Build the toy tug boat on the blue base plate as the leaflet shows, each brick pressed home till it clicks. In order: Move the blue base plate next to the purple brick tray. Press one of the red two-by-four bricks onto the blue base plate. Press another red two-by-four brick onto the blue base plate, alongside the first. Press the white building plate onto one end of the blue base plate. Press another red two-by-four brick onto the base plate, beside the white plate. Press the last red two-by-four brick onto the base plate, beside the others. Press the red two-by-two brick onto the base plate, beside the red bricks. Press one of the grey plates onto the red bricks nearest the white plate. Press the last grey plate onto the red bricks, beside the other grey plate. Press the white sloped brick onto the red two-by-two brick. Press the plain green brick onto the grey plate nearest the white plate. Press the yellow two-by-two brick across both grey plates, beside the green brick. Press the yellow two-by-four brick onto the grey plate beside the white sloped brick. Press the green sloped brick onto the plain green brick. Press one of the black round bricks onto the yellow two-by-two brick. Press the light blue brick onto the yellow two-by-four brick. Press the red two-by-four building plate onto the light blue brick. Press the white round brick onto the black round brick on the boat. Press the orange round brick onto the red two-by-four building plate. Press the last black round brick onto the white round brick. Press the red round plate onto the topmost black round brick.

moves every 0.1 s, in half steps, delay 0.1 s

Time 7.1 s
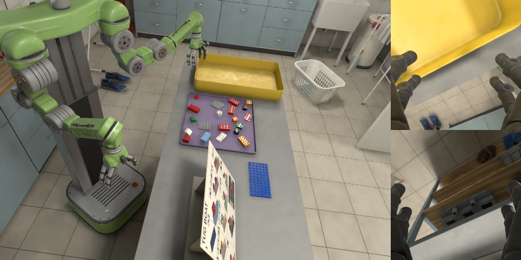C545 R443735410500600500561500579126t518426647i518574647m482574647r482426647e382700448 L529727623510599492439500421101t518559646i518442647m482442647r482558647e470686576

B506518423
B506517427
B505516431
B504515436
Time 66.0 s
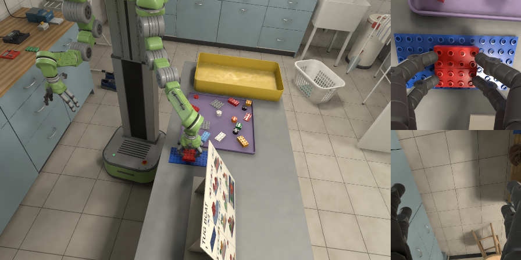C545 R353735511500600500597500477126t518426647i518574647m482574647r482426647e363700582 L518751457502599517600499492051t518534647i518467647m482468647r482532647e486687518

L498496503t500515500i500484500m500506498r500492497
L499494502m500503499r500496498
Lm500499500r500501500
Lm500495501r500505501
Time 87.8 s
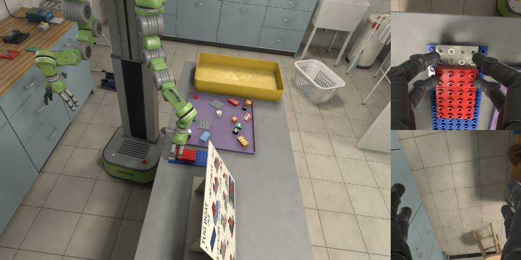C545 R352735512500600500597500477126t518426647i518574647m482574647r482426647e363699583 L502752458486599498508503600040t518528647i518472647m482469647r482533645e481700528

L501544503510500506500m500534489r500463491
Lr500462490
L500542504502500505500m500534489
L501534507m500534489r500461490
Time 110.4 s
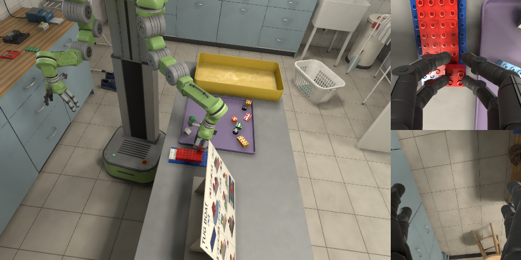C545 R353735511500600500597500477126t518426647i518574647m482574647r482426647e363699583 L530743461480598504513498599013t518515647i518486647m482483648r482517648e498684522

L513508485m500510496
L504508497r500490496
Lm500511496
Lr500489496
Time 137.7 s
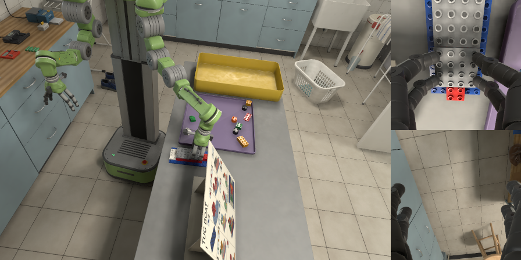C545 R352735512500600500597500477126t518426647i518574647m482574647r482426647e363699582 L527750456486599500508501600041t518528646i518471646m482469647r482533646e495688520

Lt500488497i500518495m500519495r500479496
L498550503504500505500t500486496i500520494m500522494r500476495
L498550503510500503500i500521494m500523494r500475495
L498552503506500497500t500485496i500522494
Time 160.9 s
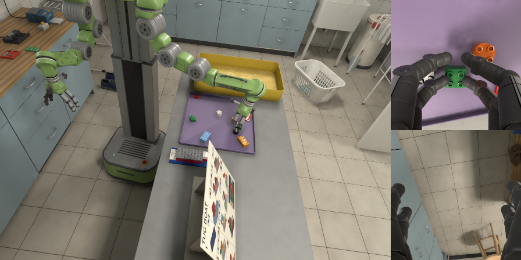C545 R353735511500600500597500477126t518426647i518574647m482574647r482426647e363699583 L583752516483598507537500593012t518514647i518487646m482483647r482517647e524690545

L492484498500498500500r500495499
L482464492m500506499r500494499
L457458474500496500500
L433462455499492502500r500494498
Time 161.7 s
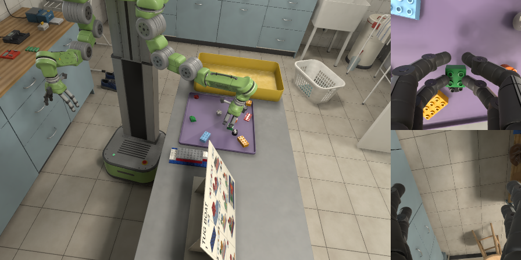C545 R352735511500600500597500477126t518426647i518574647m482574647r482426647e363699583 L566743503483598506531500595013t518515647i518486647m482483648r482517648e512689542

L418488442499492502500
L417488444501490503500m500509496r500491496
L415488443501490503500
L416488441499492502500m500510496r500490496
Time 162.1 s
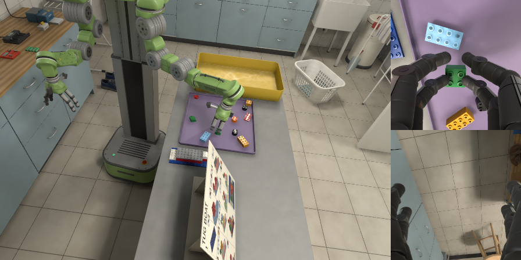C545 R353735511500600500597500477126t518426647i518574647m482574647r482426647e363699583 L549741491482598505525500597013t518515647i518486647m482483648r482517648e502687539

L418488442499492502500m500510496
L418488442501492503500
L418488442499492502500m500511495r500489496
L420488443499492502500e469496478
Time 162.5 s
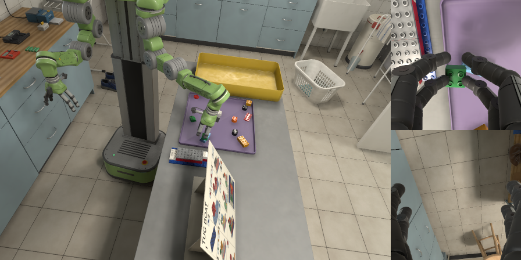C545 R353735511500600500597500477126t518426647i518574647m482574647r482426647e363699583 L531738477482598504518500598013t518515647i518486647m482483647r482517647e494685535

L419488445499490502500m500512495r500488496e470496476
L420488443499492502500r500488495e471492474
L426492449500492500500m500513495e474492474
L433498455500492500500r500487495e476498477
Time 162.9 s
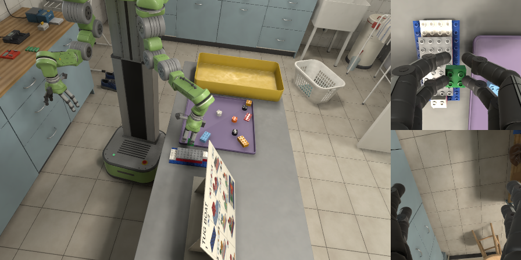C545 R353735511500600500597500477126t518426647i518574647m482574647r482426647e363699583 L513736464481598503512500599013t518515647i518486647m482483647r482517647e487684530

L457506471
L477510487m500514495r500486495
L492506498
Lm500515494r500485494
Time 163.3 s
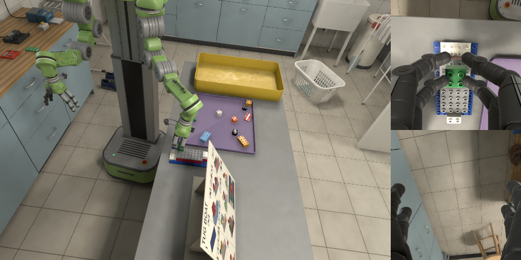C545 R353735511500600500597500477126t518426647i518574647m482574647r482426647e363699583 L503738457481598502509499600013t518515647i518486647m482483647r482517647e483684526

hold
Lm500516494
Lr500484494
hold
Lm500517493r500483493
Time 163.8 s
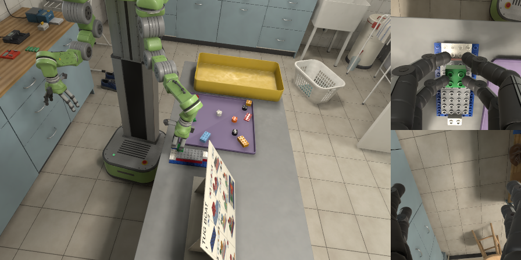C545 R353735511500600500597500477126t518426647i518574647m482574647r482426647e363699583 L503738457481598502509500600013t518515647i518486647m482483647r482517647e483684526

hold
L498502503
L497512505499500497500m500518493r500482493
L495520504498500495500r500482492
L495522504m500519493r500481492
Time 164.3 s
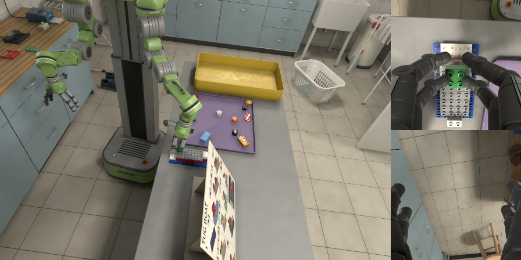C545 R353735511500600500597500477126t518426647i518574647m482574647r482426647e363699583 L503740457482598502509500600013t518515647i518486647m482483647r482517647e483685526

L498518503
L501512503m500519492
L499508502m500520492r500480492
Lm500520491r500480491
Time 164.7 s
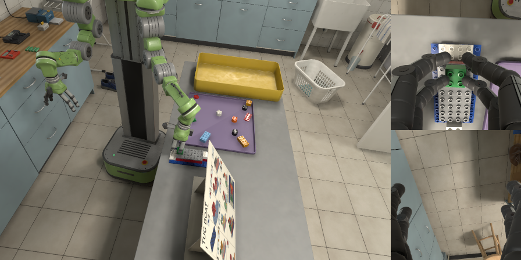C545 R353735511500600500597500477126t518426647i518574647m482574647r482426647e363699583 L503744457483599501509500600013t518515647i518486647m482483647r482517647e482688527

Lr500479491
Lm500521491
hold
L498502503m500522490r500478490
L498510503
L498518503r500477490
L499522502
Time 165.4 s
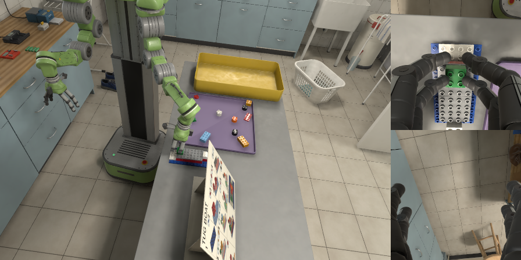C545 R353735511500600500597500477126t518426647i518574647m482574647r482426647e363699583 L503744457484599501509500600013t518515647i518486647m482483647r482517647e482689527

L499522502m500523489r500476489
L498526503
L499528502r500475489
L499528502m500524489
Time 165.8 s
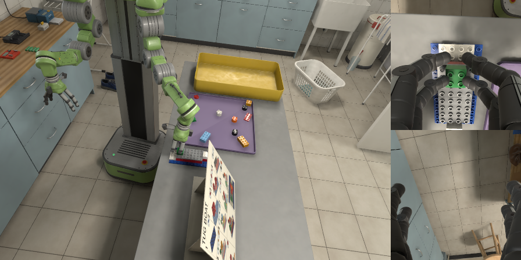C545 R352735512500600500597500477126t518426647i518574647m482574647r482426647e363699583 L503745457485599500509501600013t518515647i518486647m482483647r482517647e482690527

L498526503r500474489
L498518503r500473489
L498510503m500525489r500472489
L498504503
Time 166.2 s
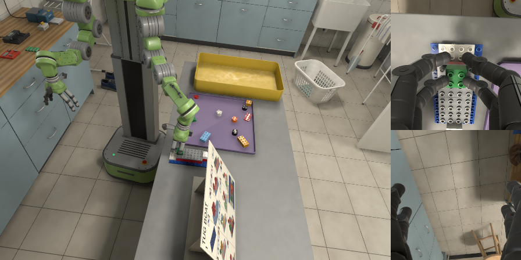C545 R352735511500600500597500477126t518426647i518574647m482574647r482426647e363699583 L503745457485599501509501600013t518515647i518486647m482484647r482518646e482690527

L498500503r500471489
L498498503m500526489r500471488
hold
L499500502m500528488r500472487
Lm500528487
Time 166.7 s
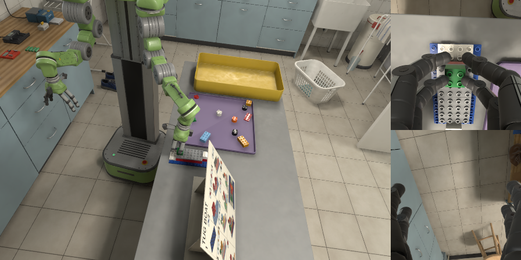C545 R353735511500600500597500477126t518426647i518574647m482574647r482426647e363699583 L503745458484599501509500600013t518515647i518486647m482483648r482516648e482689527

Lt500504500i500496500m500524487r500475487
Lt500509500i500490500m500518489r500482489
L499498502t500514500i500486500m500511490r500489490
Lt500516500i500483500m500504493r500497493
L499494502t500514500i500485500m500498495r500503495
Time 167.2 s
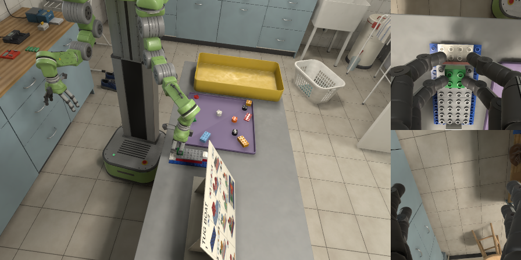C545 R353735511500600500597500477126t518426647i518574647m482574647r482426647e363699583 L503745457483599502509500600030t518523647i518478647m482482646r482516646e482689527

L498494503m500495498r500506498
L498494503m500492500r500509500
Lm500485504r500515504
Lm500486505r500515505
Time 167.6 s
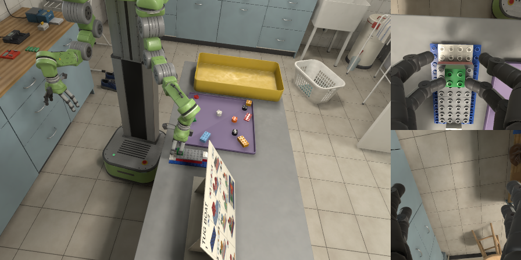C545 R353735511500600500597500477126t518426647i518574647m482574647r482426647e363699583 L502744457483599501509500600058t518537647i518463647m482478642r482522642e482688527

Lm500489504
hold
L502492505t500496500i500504500m500504500r500495500
L508474511t500495500i500505500m500505500r500495500
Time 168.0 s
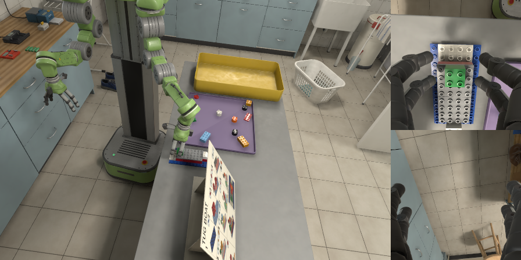C545 R353735511500600500597500477126t518426647i518574647m482574647r482426647e363699583 L503744457483599501509500600058t518537647i518463647m482463647r482536647e482688527

L517462523500502500500t500495500i500505500m500505500r500495500
L538466547500504500500t500495500i500505500m500505500r500495500
L557480569500504500500t500495500i500505500m500505500
L569492578500504500500t500498500i500503500m500503500
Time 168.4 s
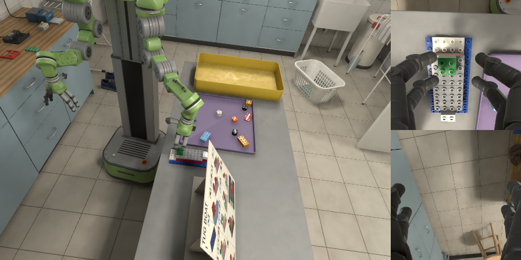C545 R353735511500600500597500477126t518426647i518574647m482574647r482426647e363699583 L507738463484599501510500599048t518531647i518468647m482469647r482531647e483686531

L570500579502504501500t500494498i500509498m500508498r500492498e521510537
L570504579502504501500t500499500i500501500m500501500r500499500e521512532
L569504578502504501500e521508532
L567504577500504500500i500498501e522506531
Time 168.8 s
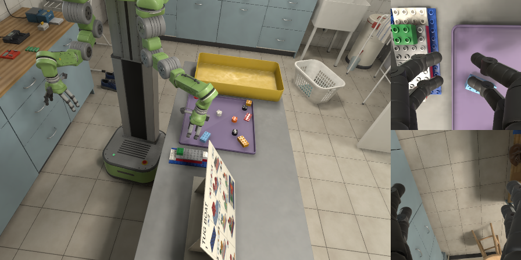C545 R353735511500600500597500477126t518426647i518574647m482574647r482426647e363699583 L523738479483599501513501599036t518526646i518475646m482475646r482525646e488687539

L568502580500504500500e523506529
L568502580503504499500e525504525
L569502578503506499500
L569502578
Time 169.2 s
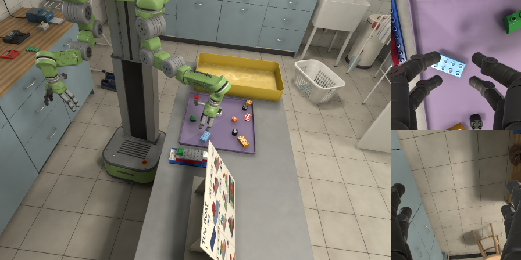C545 R353735511500600500597500477126t518426647i518574647m482574647r482426647e363699583 L538739496482598502516501599039t518528647i518473647m482473646r482527646e493689546

L569502578500504500500
L568502580e531490522
L568502580501504498500e534488521
L569502578501504498500
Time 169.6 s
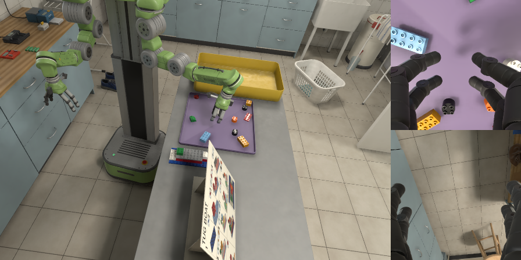C545 R353735511500600500597500477126t518426647i518574647m482574647r482426647e363699583 L554740513482598503519501598039t518528647i518473647m482473647r482527646e500688551

L569504578501504498500
L569502578501504498500
L569502578501504498500
L569502578501504498500
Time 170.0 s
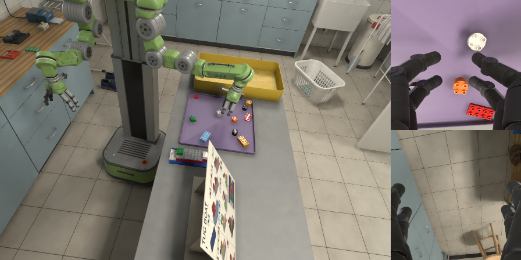C545 R353735511500600500597500477126t518426647i518574647m482574647r482426647e363699583 L569741529481598504522501598039t518528647i518473647m482473647r482527646e509687555

L569502578501504498500
L569502578501504498500
L569502578499504497500
L569502578499504497500
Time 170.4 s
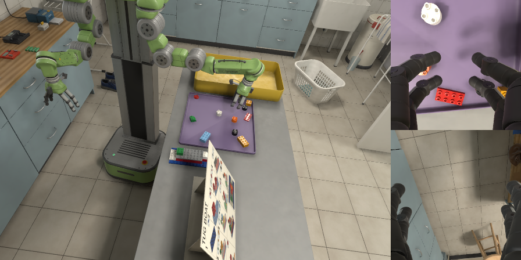C545 R353735511500600500597500477126t518426647i518574647m482574647r482426647e363699583 L585742546481598505525500597039t518528647i518473647m482473647r482527646e522685561

L568502575500504496500
L562506569502504497500
L552510559501504498500
L532512537
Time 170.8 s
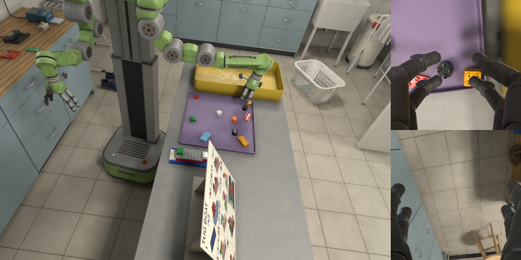C545 R353735511500600500597500477126t518426647i518574647m482574647r482426647e363699583 L599743562481598505528501596039t518528647i518473647m482473647r482527646e534681567

L516512516
hold
L498500499
hold
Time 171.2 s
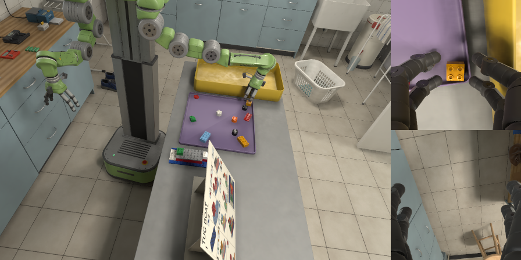C545 R353735511500600500597500477126t518426647i518574647m482574647r482426647e363699583 L604746568481598505529501596039t518528647i518473647m482473647r482527646e539678569

hold
hold
hold
L498500499
hold
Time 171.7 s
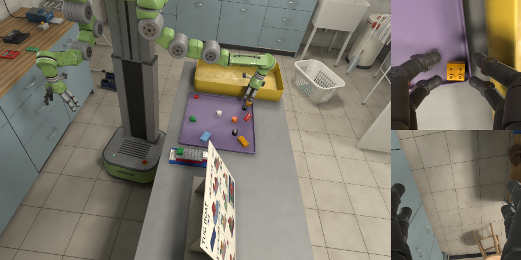C545 R353735511500600500597500477126t518426647i518574647m482574647r482426647e363699583 L604746567481598505529500596039t518528647i518473647m482473647r482527646e539678569

hold
L496518503501500498500t500499500i500501500m500501500r500499500
L494538503t500493500i500507500m500506500r500494500
L494534503t500488500i500512500m500512500r500488500
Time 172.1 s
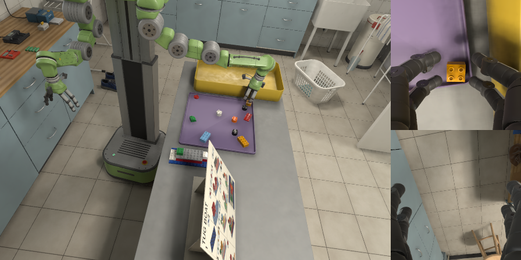C545 R353735511500600500597500477126t518426647i518574647m482574647r482426647e363699583 L604749567482598506529500596038t518527647i518473647m482473646r482527646e539679569

L497516501t500491500i500508500m500508500r500492500
Lt500496498i500507498m500506498r500494498
Lt500495498i500508497m500509497r500491497
hold
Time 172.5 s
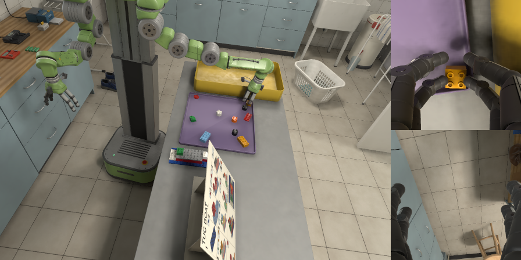C545 R353735511500600500597500477126t518426647i518574647m482574647r482426647e363699583 L604752567482598506529500596017t518517646i518484646m482482646r482519646e539681569

Lt500496499i500507498m500508498r500491498
Lt500497499i500505498m500510497r500490497
Lt500497499i500504498r500489496
Li500503499
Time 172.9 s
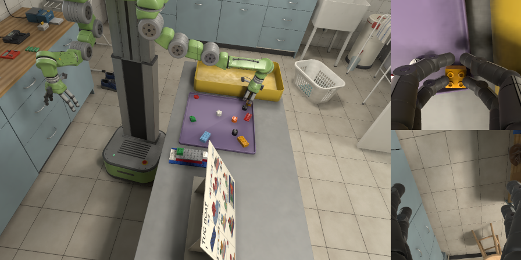C545 R353735511500600500597500477126t518426647i518574647m482574647r482426647e363699583 L604752567482598506529500596003t518511644i518492643m482483646r482518646e539681569

Lt500499500
Li500501500
hold
L496498500
L491480495
L485462487e485512494
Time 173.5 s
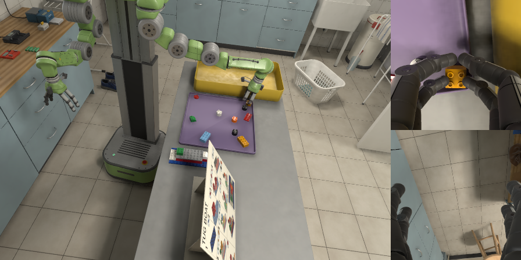C545 R353735511500600500597500477126t518426647i518574647m482574647r482426647e363699583 L604752567482598506529500596001t518510644i518494642m482483646r482517646e538681569

L466456462500498500500m500511496
L446464437500496500500
L436474427499496502500
L434484421499496502500
